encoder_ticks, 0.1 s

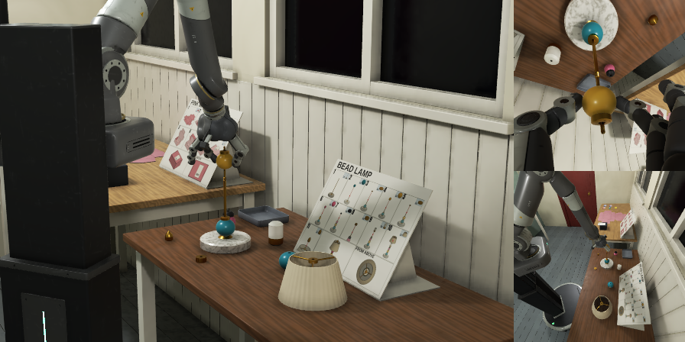R joints 12 36 4 124 -32 -16 -55, 632 -38 269, 53 10 -84, 1 99 12, 45, tips 0 -36 175, 30 95 176, 0 33 178, -30 95 176. Torso joints 904. Base. Camera -1378 -1000 749, 90 38 -23, 39 -92 0
2189,2460,2096,3460,1680,1867,1419,45,0,-36,175,30,95,176,0,33,178,-30,95,176,904,0,0,2048

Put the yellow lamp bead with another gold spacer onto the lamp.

2145,2525,2047,3444,1741,1802,1405,31,0,-25,173,30,94,176,0,17,174,-30,95,176,904,0,0,2048
